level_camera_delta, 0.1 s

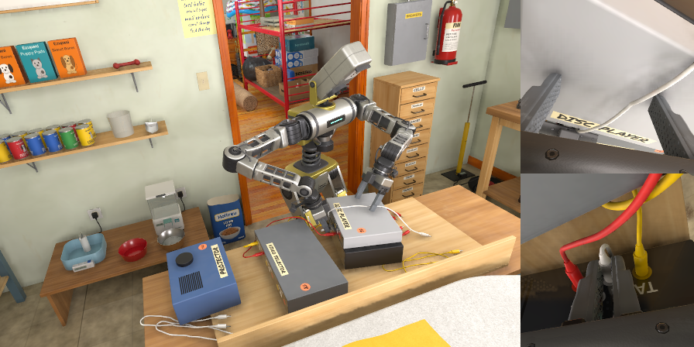R 173 843 1101, 34 94 2, -7 0 100, 10. L 324 745 1111, -45 88 -15, 31 0 -95, 87. Base. Camera 897, -5 47 88, 99 10 0

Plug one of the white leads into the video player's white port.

R498502498500500498490 L500514501501500500501 B500500500
